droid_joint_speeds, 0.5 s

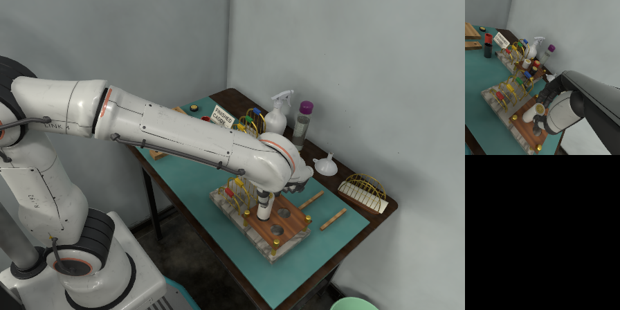R joints 38 -9 121 25 63 -93, 481 -161 182, 1 6 -100, 96 29 3, 28, tips 21 40 177, 34 91 179, 9 89 178, -15 61 80, -31 59 72. Torso joints 362. Base. Camera 44 -465 808, 51 52 -69, 75 -66 5

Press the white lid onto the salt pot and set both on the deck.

[0.00, 0.00, 0.00, 0.00, 0.00, 0.00, 0.91, 0.000, 0.000, 0.000, 0.000, 0.000, 0.000, 0.000, 0.000, 0.000, 0.000, 0.000, 0.000, 0.000, 0.000, 0.000, 0.000, 0.000, 0.000, 0.000]
